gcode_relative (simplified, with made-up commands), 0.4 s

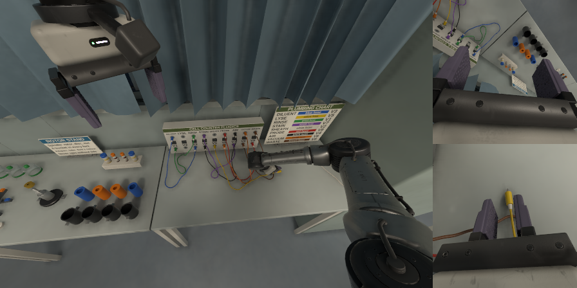R 343 -574 71, -35 -73 -59, -90 43 0, 27. L 471 -76 597, 0 0 -100, 0 100 0, 94. Base. Camera 220 -51 725, 51 -44 -74, -65 -76 0

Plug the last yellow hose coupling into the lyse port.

T1 G91 G1 X-8.5 Y-12.7 Z-18.3 A-1.1 B0.3 C0.9 S27.1
